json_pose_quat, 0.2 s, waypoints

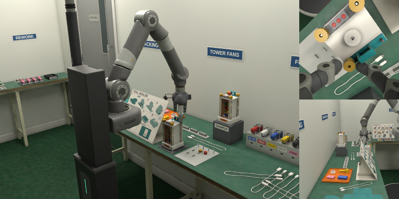R 501 -17 197, 0 0 -100, 67 74 0, 24, tips 0 -25 176, 30 122 159, 0 22 178, -30 116 164. Base. Camera -709 -1259 881, 59 75 -31, 78 -63 -4
{"arm": {"position": [0.501, -0.017, 0.197], "rotation": [0.001, 0.359, 0.933, -0.002], "gripper": 0.024, "thumb": [0.000, -0.025, 0.176], "index": [0.030, 0.122, 0.159], "middle": [0.000, 0.022, 0.178], "ring": [-0.030, 0.116, 0.164]}, "base": [0.000, 0.000, 0.000]}

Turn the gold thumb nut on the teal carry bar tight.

{"arm": {"position": [0.500, -0.016, 0.197], "rotation": [0.001, 0.363, 0.932, -0.002], "gripper": 0.004, "thumb": [0.000, -0.020, 0.175], "middle": [0.000, 0.015, 0.176], "ring": [-0.030, 0.123, 0.158]}, "base": [-0.001, 0.000, -0.001]}
